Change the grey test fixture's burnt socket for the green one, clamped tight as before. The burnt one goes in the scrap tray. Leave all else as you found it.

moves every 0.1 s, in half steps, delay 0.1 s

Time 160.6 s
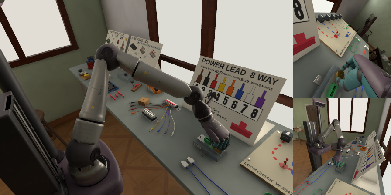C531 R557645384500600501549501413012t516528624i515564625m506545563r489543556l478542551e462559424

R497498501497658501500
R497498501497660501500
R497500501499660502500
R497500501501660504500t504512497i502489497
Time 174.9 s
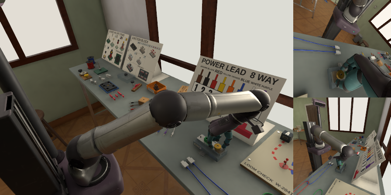C531 R557646384500600501400500506018t515524625i515570626m506544574r490540566l479539560e508570352

hold
hold
R498498499500502500500t500506500i500493500
R498498499500504500500
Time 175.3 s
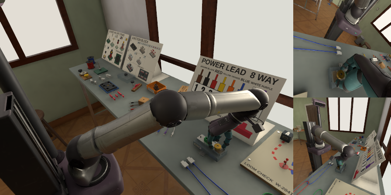C531 R557646384500600500400500504018t515524625i515570626m506544574r490540566l479539560e508570353

R498498499500506500500t500506500i500493500
R498498499500506500500t500502499i500495499
R498500499500506500500t500507498i501491497m500500499r500500499l500500499
R498500499500508500500t501512497i502486496m500500497r500500497l501500497
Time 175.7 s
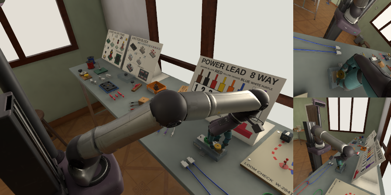C531 R557646384499600500400499507012t515527625i515566626m506544574r490540566l479539560e508570353

R498498499500510500500t501514496i502485495
R498498499500522500500m500500497r500500497l501501497
R498498499501560498500m500500497r500500497l501501497
R498498499501604498500m500500497r500500497
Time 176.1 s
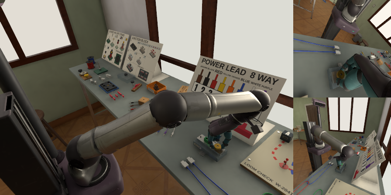C531 R557646384499600500401499515011t514528624i515564626m506544570r490540562l479539556e507569351

R498498499500636500500m500500497r500500497l500500498
R500498500500652500500
R500498500502658501500t503514496i502486496m500500497r500501497l500500498e417416450
R500498500502660501500
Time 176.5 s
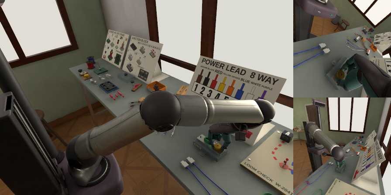C531 R557646384500600499435501576011t514528624i515564625m506544567r490540559l479540553e498560341

R500498500503662499500t503513496m500500497l500501498
R498498499501662498500
R499498497501662498500i502488497m500501498r500501499l500501499
R497498497501658498500
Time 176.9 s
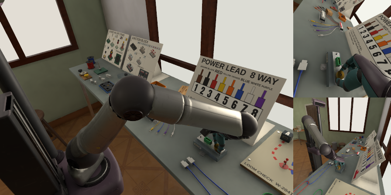C531 R557646384500600500507500600012t515527624i515563625m507544564r490541557l478541551e486548340

R497498495501640498500
R495500496501622498500t503516496r499501499l500501500
R497500497499606497500
R496498499499592497500e461474612
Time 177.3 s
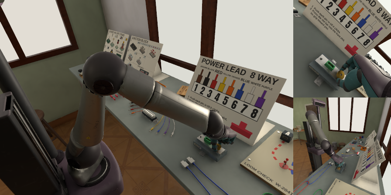C531 R557646384499600500582501558011t514528624i516564626m507545563r490542556l478542551e471535354

R496498499499578497500
R498498499499566497500e473492615
R497498501498560499500
R498500499498558499500e475510627
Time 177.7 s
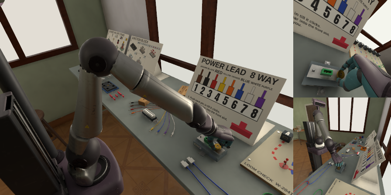C531 R557646384500600501598500521011t514529624i516565626m507545563r490543556l478542551e467533367

R498500499497560501500t504513497i502486496
R498500499497568501500e472532642
R498500499497574501500
R498500499497580501500
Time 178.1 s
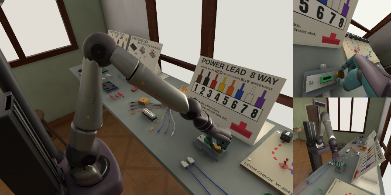C531 R557646384500600501599500487011t515528624i516564626m507545563r490543556l478542551e463535387

R498500499496592501500
R498500499496614501500
R497500501496636501500
R497498503497650501500
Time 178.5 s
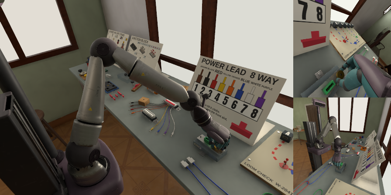C531 R557646384500600502581501441012t516527625i516563626m507545563r490543556l478542551e460547412

R497498503497658501500
R499500504497660503500
R499500504499660504500
R497500503499660504500
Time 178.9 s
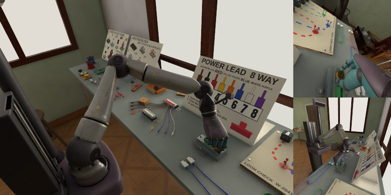C531 R557646384502600501509501400012t515527625i516563626m507545563r490543556l478542551e468569429

R497500501501658504500
R497500501501658504500
R497500501502636507500
R497500501502590507500
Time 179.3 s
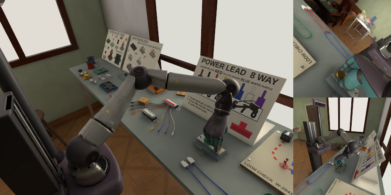C531 R557646384503600500429502430011t515529624i516565626m507545563r490543556l478542551e488581422

hold
hold
R497498501501506503500
hold
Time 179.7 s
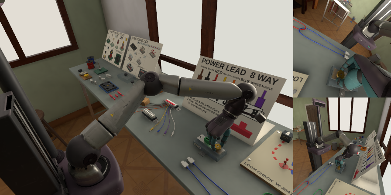C531 R557646384500600500407500462011t516529624i516565626m507545563r490543556l478542551e496584415

hold
hold
R498496499t501507498i500492498
R498494499500492500500t500501500i500499500
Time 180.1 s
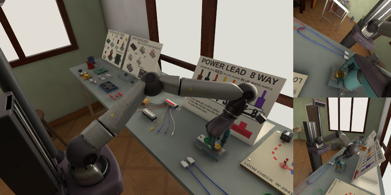C531 R557646384500600500407500463011t517529624i516565626m507545563r490543556l478542551e497584415

R498490499500450500500t500498500i500502500
R498488499501404498500t500496500i501504500
R498486499500366500500t499495500i500506500m500500502r500499502l500499501e402464575
R498486499498348499500t499497500i500504499m500498506r500499504l501498503
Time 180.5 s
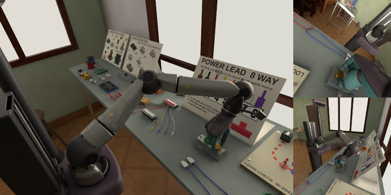C531 R557645384501600501422501437016t516525625i516569626m507545563r490543556l478542551e489580421

R498490499497342501500i499501499m500498507l501498506
R498492499496340501500t499500500m500499507r500499506l500500504
R497496497496338499500m500500505l500500502
R497498497496338499500i500499500m500500502r500499505l500500502
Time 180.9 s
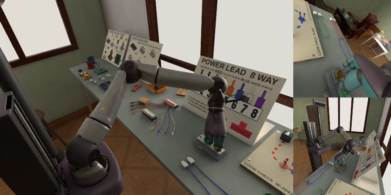C531 R557644384500600501486501401019t516523625i515571625m507543570r490541561l478540556e474572428

R496500499498338499500m500500502r500500502
R496502499498342499500r500500502
R496500501499362497500l501500501
R496498501499384496500
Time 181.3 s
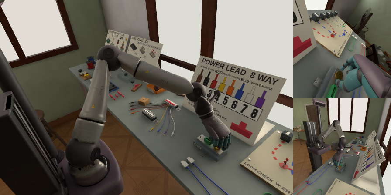C531 R557644384498600501575502434018t515523625i515570625m507543574r490540566l478540558e460546412

R497496501499402496500e510420346
R497496501499412496500l500499501e519440346
R498494499501422496500e521456353
R499492497501430496500
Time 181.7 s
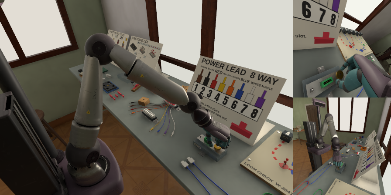C531 R557644384498600500597502477018t515523625i515570625m507543574r490540566l479540559e461537394

R499492497501434496500e522480368
R501492498501436498500e521490377
R501494498501434498500e523498383
R501494498503430499500
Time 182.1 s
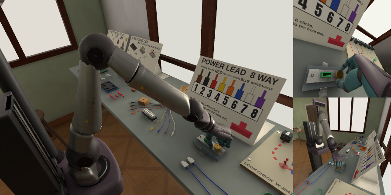C531 R557644384499600499599501515018t515523625i515570625m507543574r490540566l478539559e465533373

R500494500503424499500
R500494500503420499500
R500494500503412499500
R500496500503390499500
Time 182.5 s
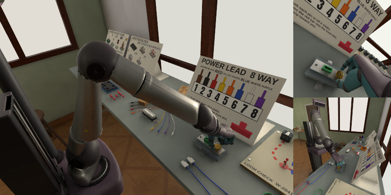C531 R557644384499600499585501553018t515523625i515570625m507543574r490540566l478539559e469534356

R501496498504368501500
R499498497504350501500
R497498495504344501500
R498500493502342501500
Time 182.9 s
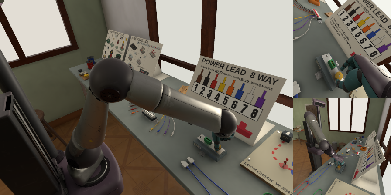C531 R557643385500600499534501594018t515523625i515570625m507543574r490540566l478539559e480542343

R498502493501340503500e609598508
R497508495499340502500
R497512497499340502500
R497514497497340501500
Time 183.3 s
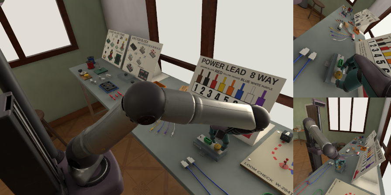C531 R557644384501600501440500580018t515523625i515570625m507543574r490540566l478539559e500560343

R496514499497356503500
R497508501497400503500
R497504501497446503500
hold
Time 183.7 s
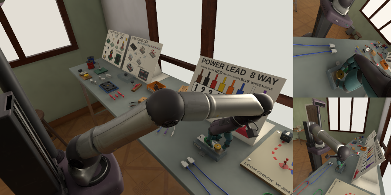C531 R557646384501600501403500524018t515523625i515570625m507543574r490540566l478539559e506567351

R498500499497492501500
R498500499
hold
Rt500506500i500495500
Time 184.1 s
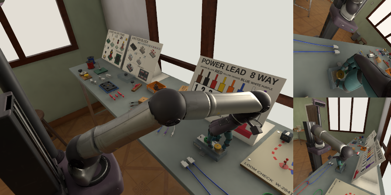C531 R557646384500600500401500515018t515523625i515570625m507543574r490540566l478539559e507568353

R498498499500502500500
R498498499500504500500t500505500i500495500
R498500499500506500500t500506500i500495500
R498500499500506500500t500503499i500497499
